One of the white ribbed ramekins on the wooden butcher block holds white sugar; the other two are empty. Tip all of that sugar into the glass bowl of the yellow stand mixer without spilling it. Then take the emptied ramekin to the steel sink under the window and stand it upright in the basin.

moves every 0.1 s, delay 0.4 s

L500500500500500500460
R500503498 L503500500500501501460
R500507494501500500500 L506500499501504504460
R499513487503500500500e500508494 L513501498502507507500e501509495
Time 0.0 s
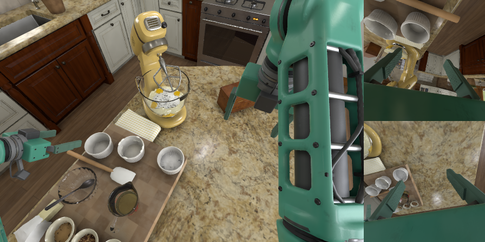C554 R537589312500600500590500456104e531563224 L396632325526574562407502536104e425612208

R499518481504500500500e499508487 L519502497502510510460e501513493
R498523477505500499500 L524502496502512512460
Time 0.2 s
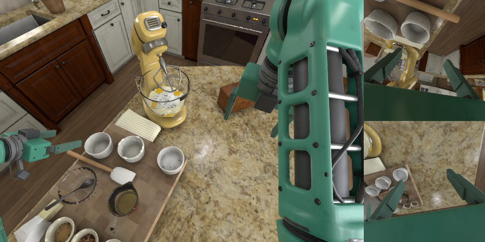C554 R537590312500600500590500456104e531563224 L396632325526574562407502536104e425612208

R498527473507500499500 L527501496503514514460
R497531470507500500500 L529503494503515514460
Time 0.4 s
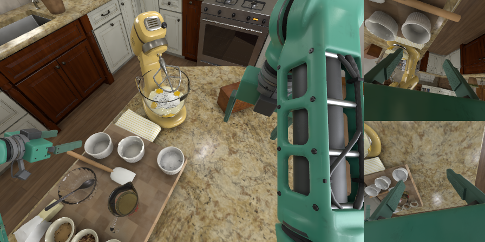C554 R537592309500600502590501457104e531565221 L398632325525575561409498540092e426613207

R498532469506500500500 L530501494503515514465
R498532469506500500500 L532500494502515514500
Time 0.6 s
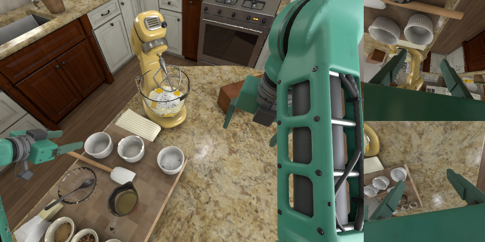C554 R537596305500600505590502457104e531570215 L402633324524576561412490547074e426616205

R498534467506500499500 L533500494502515514500
R498533467506500499500 L533500493502515514500
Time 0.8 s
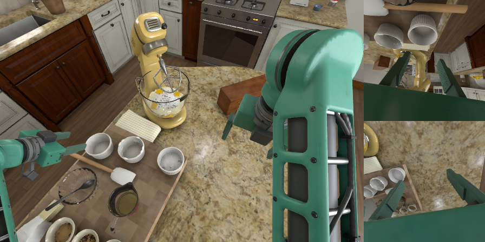C554 R536602300501599510590504457104e530579208 L408634323522577560419481555056e426616203

R498532468506500499500e498525474 L534499494502516514500e491525502
R497532468507500500500 L534498494502516514500
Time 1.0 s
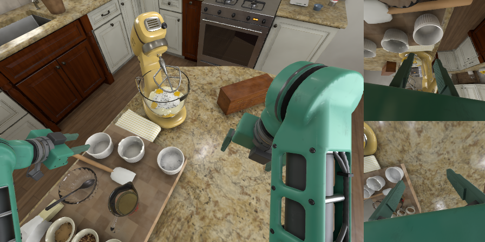C554 R536606295501599514590505457104e530584204 L412634322521578559425474561042e426617201

R498532469508500500500 L535498495502516514500
R498532467507500500500 L534499492501516514500
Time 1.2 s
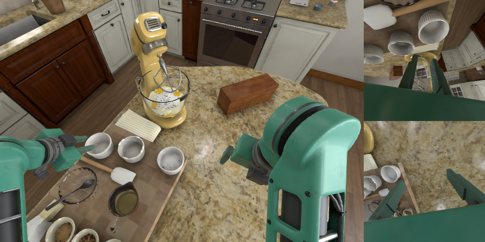C554 R536613289501598518590507457104e530594197 L419634321520579558434467568030e425617199

R498531468506500499500 L535500492501516514500
R497530469507500499500 L535497494501516513500
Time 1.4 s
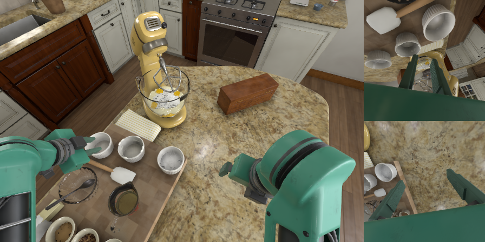C554 R535618283502598521590508457104e529600189 L425633320518580557446460574030e424619198

R497530469507500500500 L535498493501516513500
R498527471506500500500 L534499493500516513500
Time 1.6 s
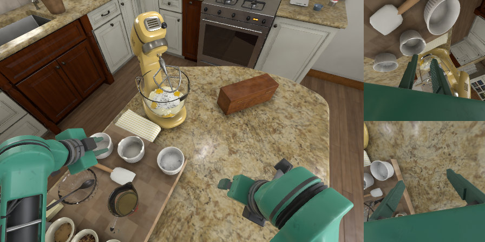C554 R535626275502596528590511458104e528610174 L434633318516582556461454579030e421623198

R499524475505500500500 L535499494500517513500
R499518481504500499500 L535498494500517513500
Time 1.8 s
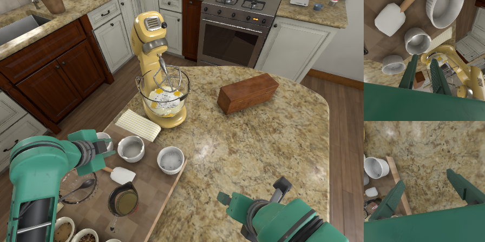C554 R534632269502594533590512459104e528615164 L441632317514583555474450583030e419623199

R499513487503500500500 L534499493501517513500
R499508492 L534499493500517513500
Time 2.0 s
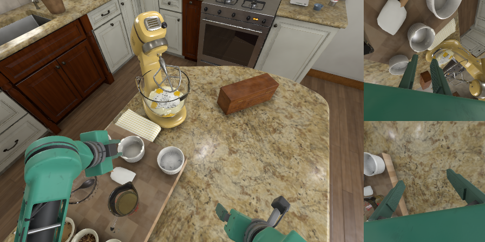C554 R534637265502593536590514459104e527617159 L446632316513583554484448584030e418623200

L532499494500517512500
L532499495499517512500
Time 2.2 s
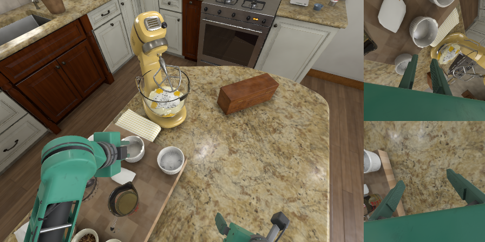C554 R534641260502592539590515460104e527619150 L452632315511585552499448585030e417623203

Re501528511 L531501495499517512500
L530501495499517512500
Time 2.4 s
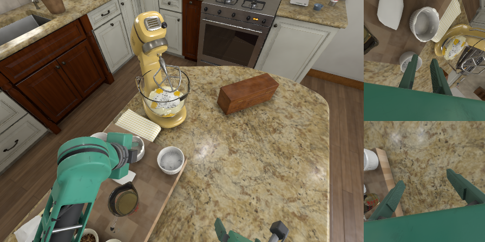C554 R534643258502591541590516460104e526620145 L459632314509585551513448584030e417623205

R500500500 L529502495499517512500
L527502496499517512500
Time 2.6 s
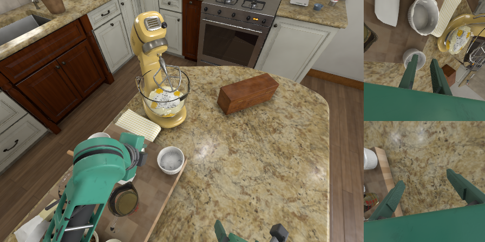C554 R534644257502591541590516460104e526620143 L467632312508586550530450581030e419622210

L526503496499518512500
L525504497499518512500
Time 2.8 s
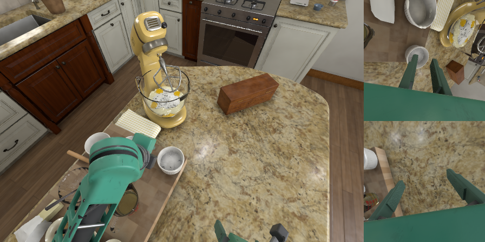C554 R534644257502591541590516460104e526620143 L473632312506587548543454578030e420622214

L524505497498518512500
L522505498498517511500
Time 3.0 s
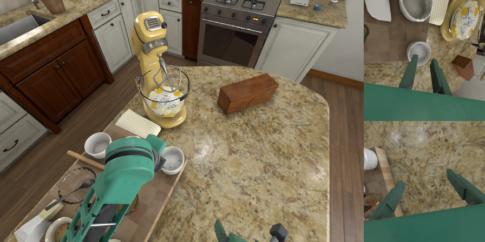C554 R534644257502591541590516460104e526620143 L478632311504588547556459572030e423622217

L520505498498517511500
L518507498498517511500
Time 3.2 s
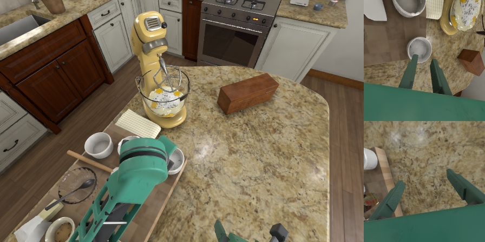C554 R534644257502591541590516460104e526620143 L482633310503589546565463567030e424621218

L517508499498518511500
L515509501498518511500
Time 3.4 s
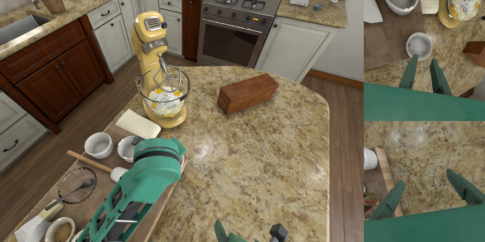C554 R534644257502591541590516460104e526620143 L486634310501589545575470559030e427621220

L512509501497518510500
L510511502497518510500
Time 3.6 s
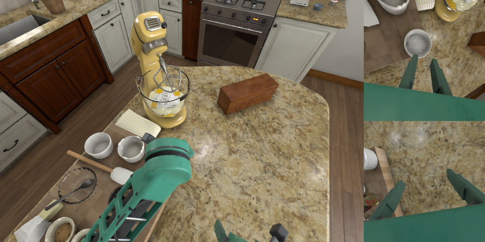C554 R534644257502591541590516460104e526620143 L490635310499590544583476550030e429620223

L508512503497518510500
L506514503497517510500
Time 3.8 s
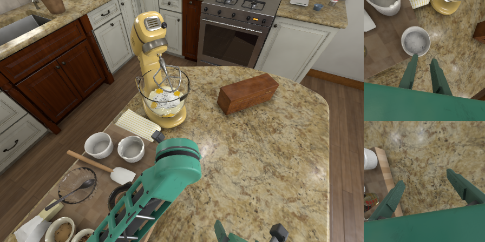C554 R534644257502591541590516460104e526620143 L493636309498591542590483540030e432620224

L504512504497516509500
L501512503498514508500
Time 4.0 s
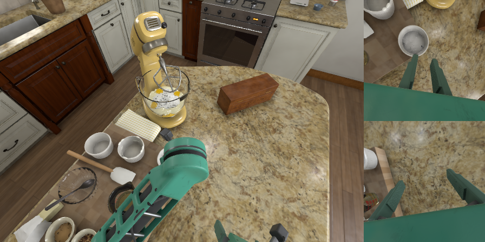C554 R534644257502591541590516460104e526620143 L496638310496591541595491529030e434620226

L500508503498510506500
L500506502499506503500
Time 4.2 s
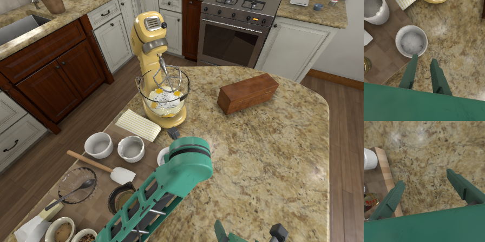C554 R534644257502591541590516460104e526620143 L497641310495592539599498517030e435620227

hold
L500501500500501500500
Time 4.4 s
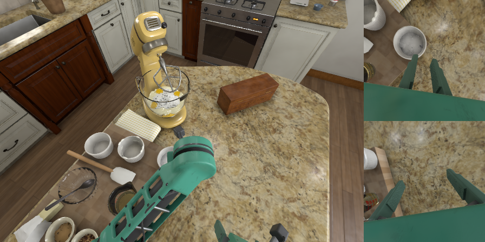C554 R534644257502591541590516460104e526620143 L498643311493592538600504507030e436620228

hold
hold
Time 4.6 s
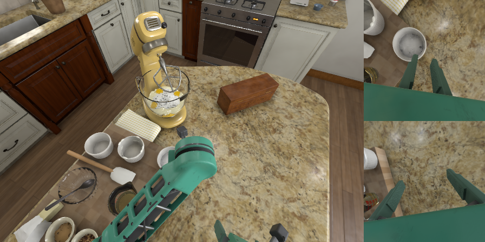C554 R534644257502591541590516460104e526620143 L498645311492592537600508500030e437620229

L499505503
L499512507
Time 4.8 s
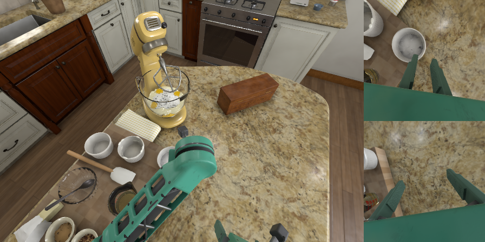C554 R534644257502591541590516460104e526620143 L498645312493592537600508499030e437621229

L498521511
L499526514
L498529513
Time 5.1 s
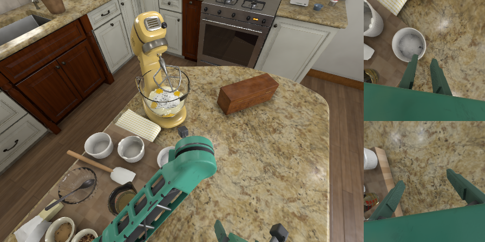C554 R534644257502591541590516460104e526620143 L498646312493592538600508499030e437621229

L498526512
L498521509
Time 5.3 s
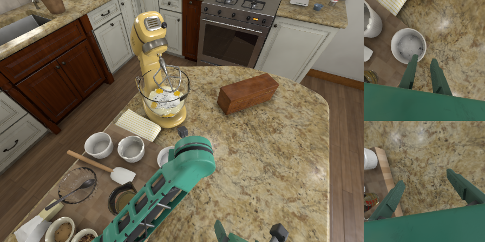C554 R534644257502591541590516460104e526620143 L498648313493592537600508499030e437621229

L499515507
L500509503
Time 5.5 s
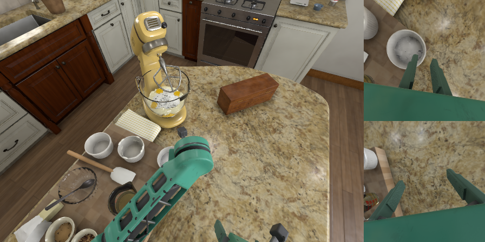C554 R534644257502591541590516460104e526620143 L497654316492593537600509499030e437622229

hold
hold
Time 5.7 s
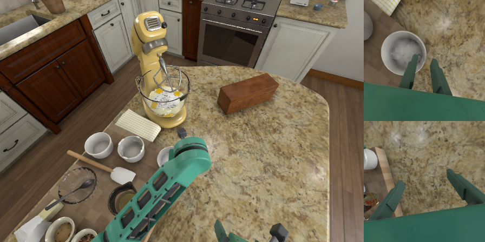C554 R534644257502591541590516460104e526620143 L497659318492593537600509499030e437623230

hold
hold
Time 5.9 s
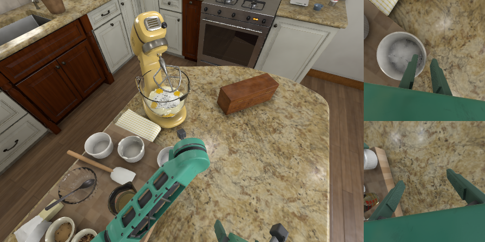C554 R534644257502591541590516460104e526620143 L497661319493593537600509499030e437624230

L500500500500500501470
hold
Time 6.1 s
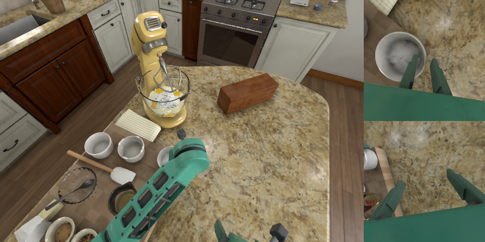C554 R534644257502591541590516460104e526620143 L497662319493592537600508499030e436624230

hold
hold
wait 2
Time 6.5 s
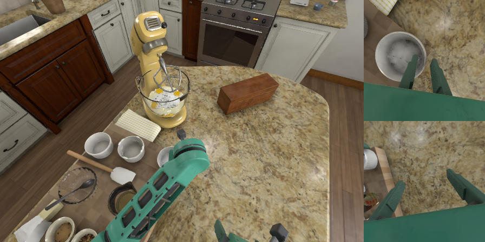C554 R534644257502591541590516460104e526620143 L496662319492592537600509499030e436624230

hold
hold
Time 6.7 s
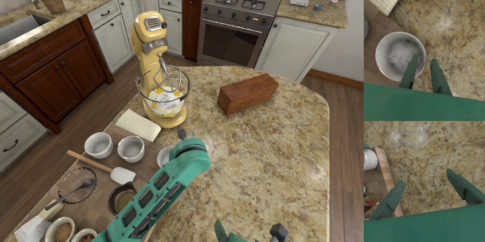C554 R534644257502591541590516460104e526620143 L497662319492592537600509499029e437624230

hold
hold
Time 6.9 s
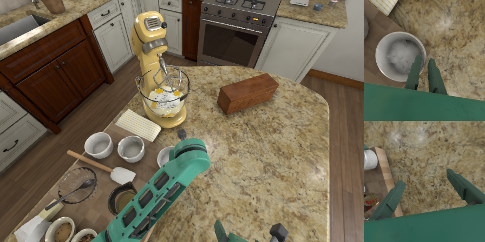C554 R534644257502591541590516460104e526620143 L497662319492592537600509499014e437624230

L500495501
L500487501
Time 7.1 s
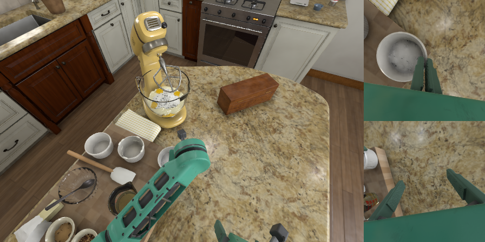C554 R534644257502591541590516460104e526620143 L496662319492592537600509499006e437624230

L501474504
L502461509
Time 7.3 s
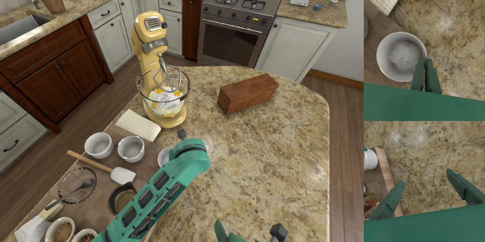C554 R534644257502591541590516460104e526620143 L496662319492592537600509499006e437624230

L504453516500501500500
L506449524
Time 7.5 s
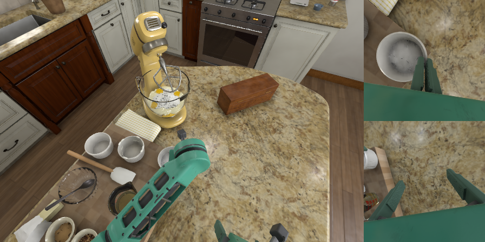C554 R534644257502591541590516460104e526620143 L496661319492592537600509499006e437624230

L508450530500502498500
L509452534499502495500
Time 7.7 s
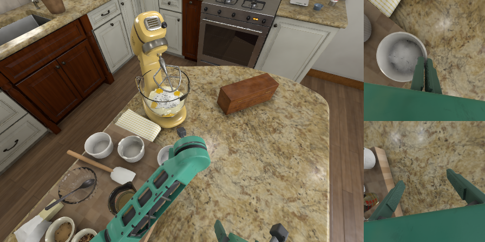C554 R534644257502591541590516460104e526620143 L497658320492592537600509499006e437623231

L509456538498502492500
L509459540497502490500
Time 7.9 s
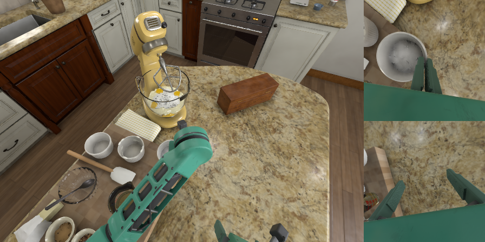C554 R534644257502591541590516460104e526620143 L497649322493592537600509498006e440620234

L510461543497502489500
L510464546496502488500
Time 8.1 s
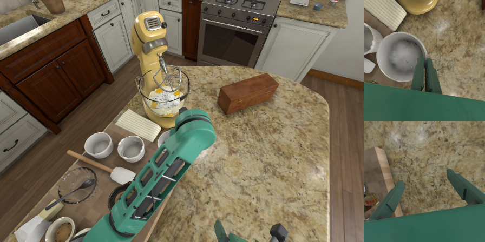C554 R534644257502591541590516460104e526620143 L499637330495593537600507497006e445613242

L509468548496502487500
L507471550496502487500
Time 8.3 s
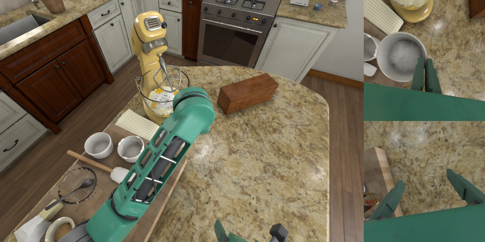C554 R534644257502591541590516460104e526620143 L500631335499593536600503496006e446611246

L504476548496502487500e499470538
L502481545495502486500e496472536
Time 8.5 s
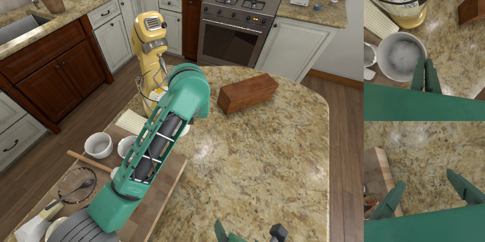C554 R534644257502591541590516460104e526620143 L503622345509594533600493494006e449602257

L500488537496502487500e493479528
L498494526497501490500e493485519
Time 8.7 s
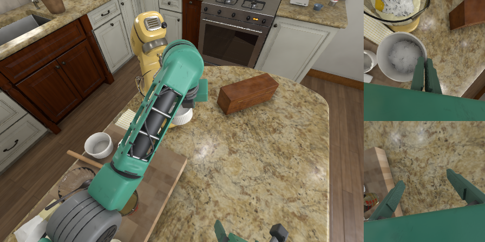C554 R534644257502591541590516460104e526620143 L504617352515594530599486494006e449599260

L498499514498500494500e495493509
L499501505e498498503
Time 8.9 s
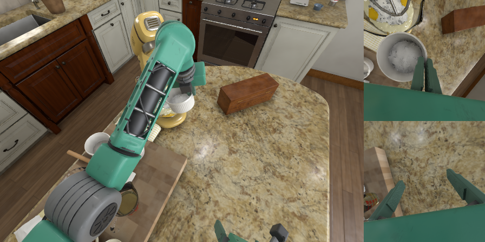C554 R534643257502591541590516460104e526620143 L505611364526593526597475493006e449589272

Le500500500
hold
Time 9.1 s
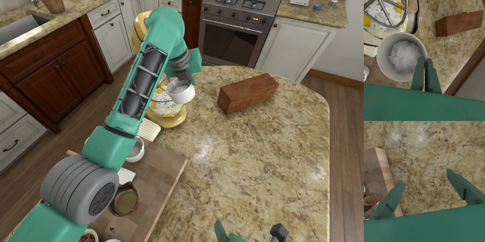C554 R534643257502591541590516460104e526620143 L505609370533591524594468492006e448587274

hold
hold
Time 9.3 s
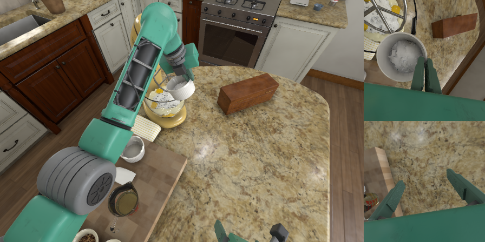C554 R534644257502591541590516460104e526620143 L504609373537590522593463493006e447585277

hold
L498498502499500497500
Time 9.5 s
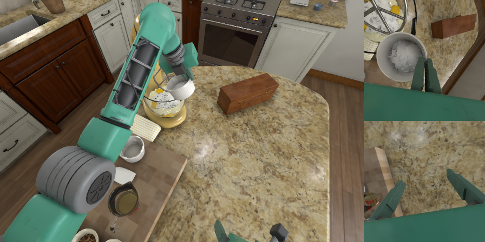C554 R534644257502591541590516460104e526620143 L504609373538590522593463493006e447585277

L495496504498499494500
L491493508496497490500
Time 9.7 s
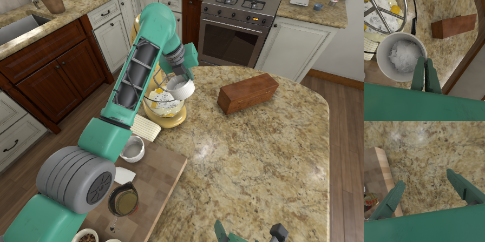C554 R534644257502591541590516460104e526620143 L504609373538590522593463493006e447585277

L490491510495496486500
L490490512494496483500
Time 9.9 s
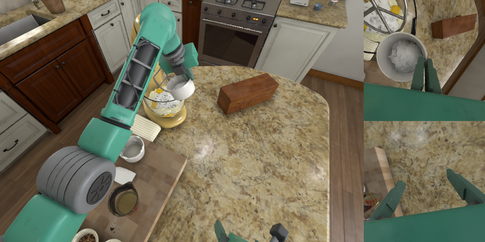C554 R534644257502591541590516460104e526620143 L504609373538590522593463493006e447585277

L490490512494495482500
L490489512494494481500
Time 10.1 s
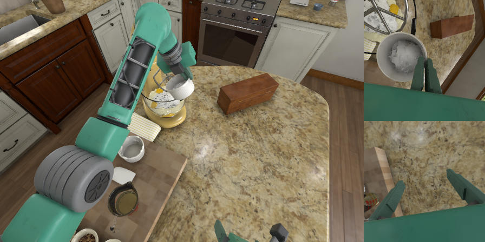C554 R534644257502591541590516460104e526620143 L503609374542588521591458494006e446585277

L490489511495494481500
L490491509495495481500
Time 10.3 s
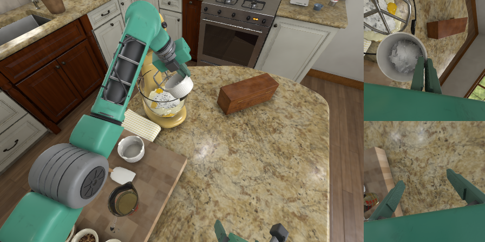C554 R534644257502591541590516460104e526620143 L501607377553583519584446500006e441585279

L490491507495495481500
L489492507495495481500
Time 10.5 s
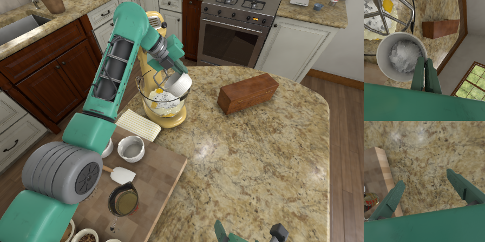C554 R534644257502591541590516460104e526620143 L499605379562576518577436505006e438585280

L488493506496495482500
L488494505497495484500
